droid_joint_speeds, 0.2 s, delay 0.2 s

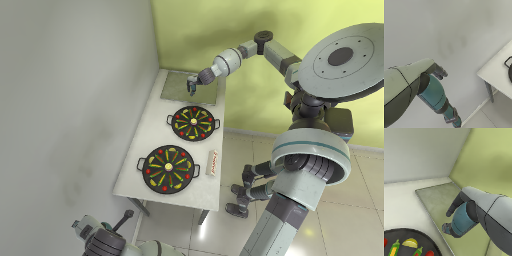R joints 96 59 -95 117 40 -85 112, 680 -297 978, 10 8 -99, 72 -70 1, 11, tips 21 36 153, 23 80 155, 9 55 93. L joints 35 65 11 95 65 -84 0, 638 659 1151, 0 0 -100, -100 0 0, 119, tips 21 13 152, 30 -130 154, 6 -130 154. Torso joints 523. Base. Camera 333 611 1925, 19 -54 -82, -93 -37 3

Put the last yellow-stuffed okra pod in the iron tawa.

[0.00, 0.07, 0.00, -0.08, 0.01, 0.11, -0.10, 0.91, 0.000, 0.000, 0.000, 0.000, 0.000, 0.000, 0.000, 0.000, 0.000, 0.00, 0.00, -0.01, -0.01, 0.00, 0.00, 0.00, 0.00, 0.000, 0.000, 0.000, 0.000, 0.000, 0.000, 0.000, 0.000, 0.000, 0.003, 0.000, 0.000, 0.00]
